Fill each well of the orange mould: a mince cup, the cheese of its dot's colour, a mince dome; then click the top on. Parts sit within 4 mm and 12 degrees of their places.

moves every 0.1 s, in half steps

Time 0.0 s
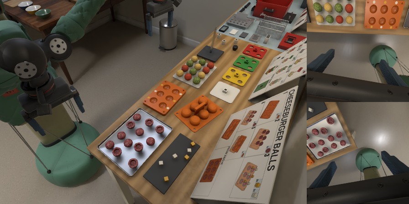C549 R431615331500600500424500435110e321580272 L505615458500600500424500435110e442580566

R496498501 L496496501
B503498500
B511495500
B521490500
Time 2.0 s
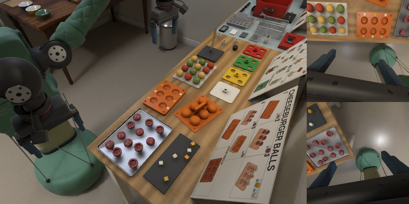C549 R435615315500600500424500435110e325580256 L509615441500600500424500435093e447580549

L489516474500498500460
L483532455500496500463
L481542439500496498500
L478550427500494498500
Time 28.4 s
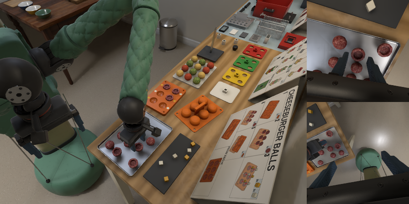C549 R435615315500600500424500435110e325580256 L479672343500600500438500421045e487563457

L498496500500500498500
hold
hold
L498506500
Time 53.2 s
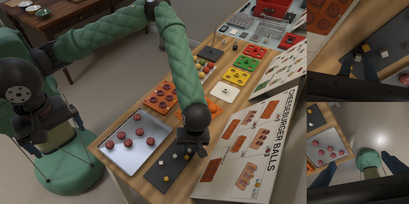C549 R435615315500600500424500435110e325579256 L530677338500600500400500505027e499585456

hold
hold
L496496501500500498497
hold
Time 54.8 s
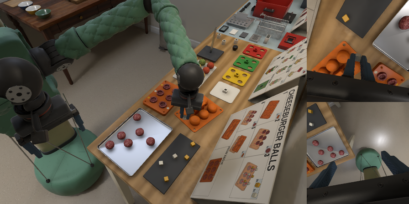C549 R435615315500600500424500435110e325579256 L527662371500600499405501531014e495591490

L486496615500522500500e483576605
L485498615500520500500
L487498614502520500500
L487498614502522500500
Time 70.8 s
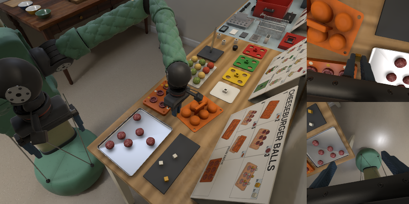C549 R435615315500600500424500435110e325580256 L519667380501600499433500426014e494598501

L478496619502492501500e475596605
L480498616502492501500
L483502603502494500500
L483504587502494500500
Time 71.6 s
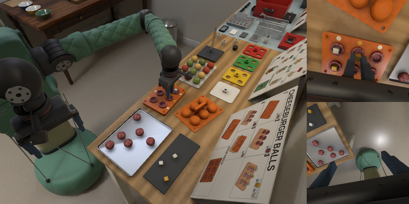C549 R435615314500600500424500435110e324580256 L514671409500600500438500422014e484634530

hold
hold
L498504500
L498512500500498500500
L498518500
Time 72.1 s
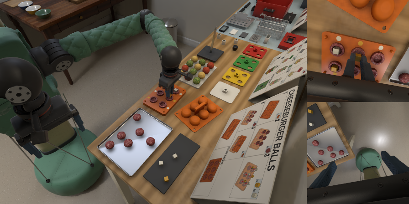C549 R435615315500600500424500435110e325580256 L514672409500600500438500421014e484635530

L498516500
L496508501
L496502501500500498513
hold
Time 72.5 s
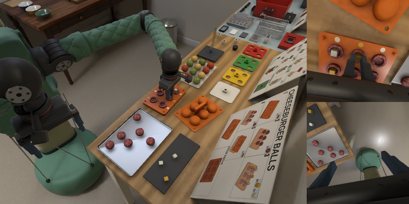C549 R435615315500600500424500435110e325580256 L514675409500600500439500421014e483636530

hold
hold
hold
hold
L498480500
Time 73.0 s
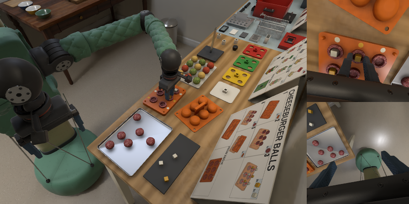C549 R435615315500600500424500435110e325580256 L514675409501600500439501421027e483636530

L499464494500502500500
L498462466500506500500
L498474433500508500500
L499486407500510500500e538368414
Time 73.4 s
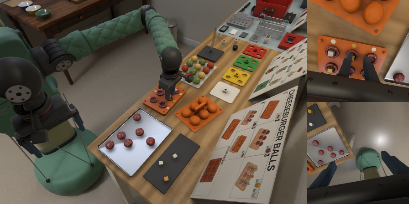C549 R435615315500600500424500435110e324580256 L514670402500600500436500423027e486623525

L500494395500512500500e540374395
L499498391500514500500
L499496391498514500500
L499496389498514499500
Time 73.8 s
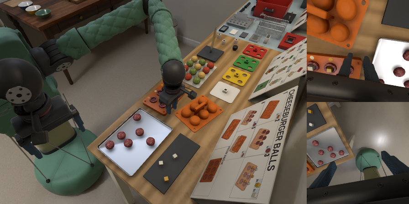C549 R435615315500600500424500435110e325580256 L515669380500600501429501429027e493600504

L499496389498514499500e526434374
L499496387498514499500e525448370
L499496389498514500500e522460373
L499496391498514500500e517468372
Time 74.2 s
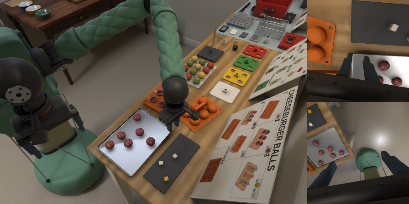C549 R435615314500600500424500435110e325579256 L515669357500600501423501436027e497587480

L499498389498514500500e514476373
L500502401500512498500e512488384
L499504416500512498500e510498401
L499512445e509506428
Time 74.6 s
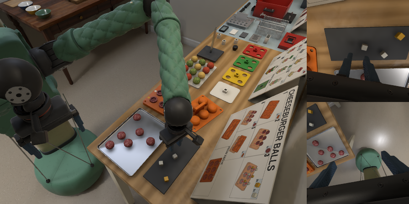C549 R435615314500600500424500435110e325579256 L515670336500600501417501444027e498583458

L499516469498504500500e507510453
L500510490
hold
hold
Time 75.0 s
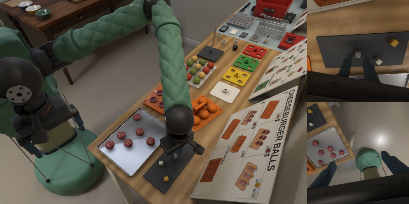C549 R435615315500600500424500435110e325579256 L515673332500600500416500445027e499583454

hold
L496504499500502498500
L498514499
L498518500
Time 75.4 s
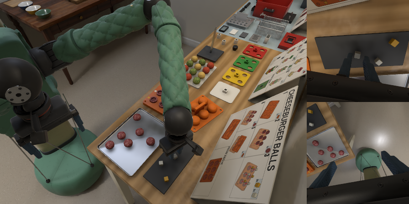C549 R435615315500600500424500435110e325579256 L515674332501600500416500446027e499584454

L499516502
L496510501
L496504501
hold
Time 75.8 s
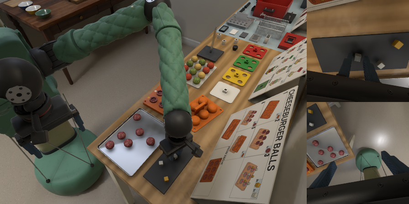C549 R435615315500600500424500435110e325579256 L515677332501600500416500446027e499585453

L498496500
L498496500500500500485
hold
hold
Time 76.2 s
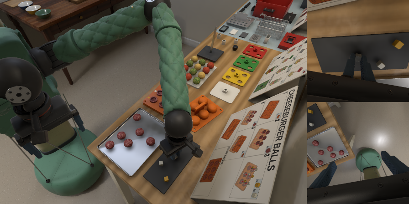C549 R435615315500600500424500435110e325579256 L515678332500600500416500446014e499585453

hold
hold
L498496500500500500497
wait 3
L496478501
L495462505
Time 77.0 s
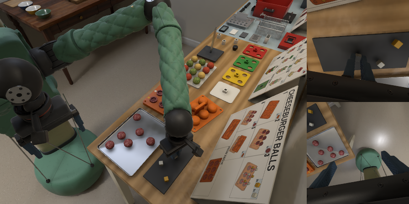C549 R435615315500600500424500435110e325579256 L515675332500600500416500446014e499584453

L492448525500496500500
L488450552500492500500
L485464582500490500500
L484482601500490500500e496520590
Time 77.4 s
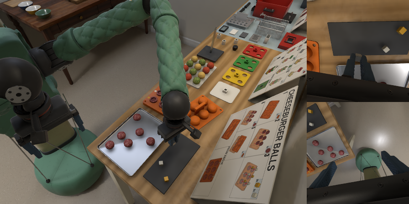C549 R435615315500600500424500435110e325579256 L513667345500600499419500442014e497582465

L482494610502488500500e496534598
L483496612502488500500
L480498610502488500500
L480498608500488502500
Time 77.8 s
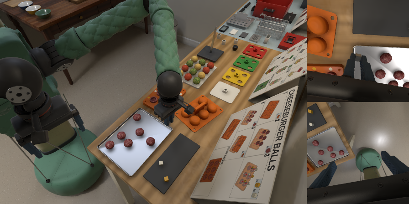C549 R435615315500600500424500435110e325580256 L510667367501600500424500435014e495590489

L480496610500488502500
L481496612502488500500e481580604
L481498612502488500500
L482498610502488500500
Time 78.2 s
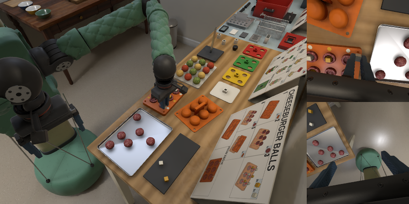C549 R435615315500600500424500435110e325580256 L507667390501600499430500429014e490607513

L482498610502488501500
L481498606502488501500
L483502595502490500500
L486506584502490500500
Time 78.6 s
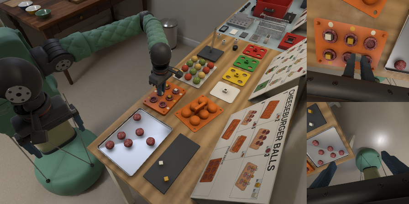C549 R435615315500600500424500435110e325580256 L504668411501600499436500424014e483637531

L488512561502492500500
L493516537
L496510517502498500500
hold
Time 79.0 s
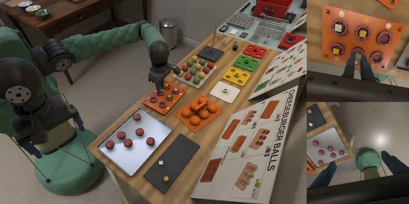C549 R435615315500600500424500435110e324580256 L503671417501600500438500421014e478653535

hold
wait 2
L496504501
L496512501500500502500e500488502
L496516501
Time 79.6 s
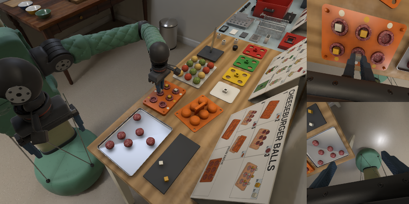C549 R435615315500600500424500435110e325580256 L503672418500600500438500421014e478653536

L498514500
L498508500
L498504500500500500513
hold
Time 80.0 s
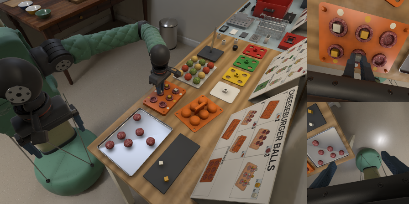C549 R435615315500600500424500435110e325580256 L503675418500600500438500421020e477654536

hold
hold
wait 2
L496480499500498498500
L496464491
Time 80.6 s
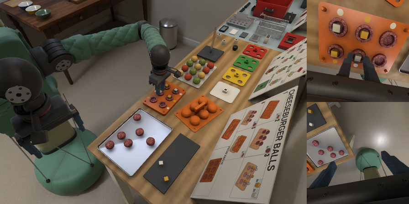C549 R435615315500600500424500435110e325580256 L503674418500600500439500421027e478653536

L496464460500490500500
L496476427500484500500
L497488406500478500500
L496494400500476500500
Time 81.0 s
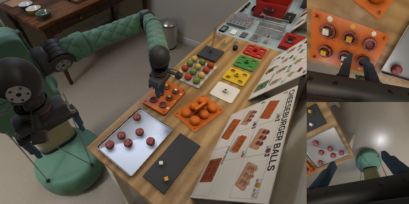C549 R435615315500600500424500435110e324580256 L503670405500600500447500415027e485630528

L496496394500476500500e541338401
L495496388500474500500e539352383
L496498384498474500500e534374374
L496496386498474499500e528394371
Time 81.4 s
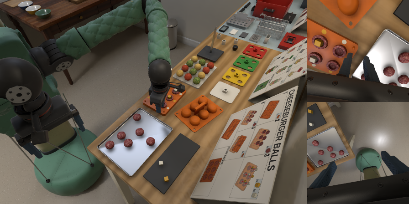C549 R435615315500600500424500435110e325580256 L503670382499600501463501407027e491600507

L496496386498474499500e525412368
L496496386498474499500e520428365
L496496384498474500500e517440362
L496496386498474500500e514454365
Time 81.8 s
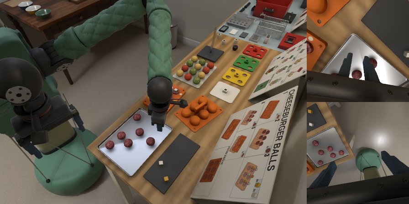C549 R435615315500600500424500435110e325580256 L502670359500600501481501402027e495583481

L496496384498474499500e509460362
L496498386498474499500e506470367
L496500394498476499500e503480373
L496502408498480500500e501490390
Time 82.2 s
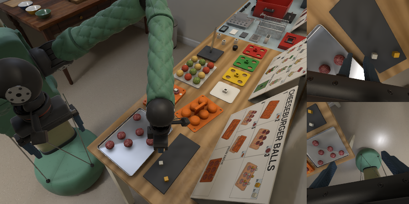C549 R435615314500600500424500435110e325579256 L502670335500600501499501400027e495575456

L496508435500484500500e501502415
L496514460500488498500
L498512482
L497504497498498500500
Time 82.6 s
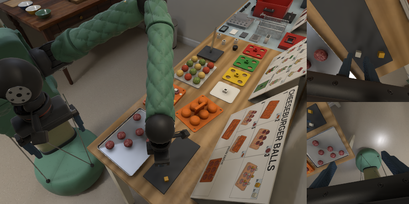C549 R435615315500600500424500435110e325579256 L501673325500600501508501400027e494574445

L498498500
hold
hold
L498502500
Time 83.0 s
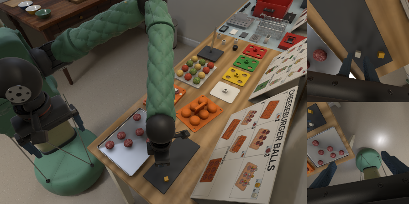C549 R435615315500600500424500435110e325579256 L501673325499600500508500400027e495575445

L498510500
L498516500500502498500
L498516500
L496512501
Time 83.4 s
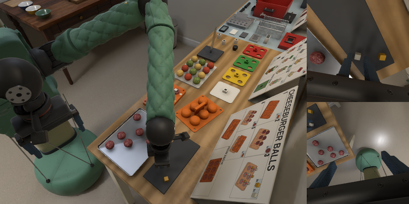C549 R435615315500600500424500435110e325579256 L501676325500600500507500400027e495576444

hold
L498500500
L498498500500500500485
hold
